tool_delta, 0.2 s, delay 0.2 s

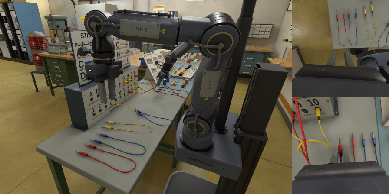R 99 444 1180, -36 92 17, 44 0 90, 12. L -125 231 481, 0 100 -1, 56 1 83, 26. Base. Camera 544, 0 43 90, 100 -1 0

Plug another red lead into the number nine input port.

R503459463499475500488 L500500500500500500500
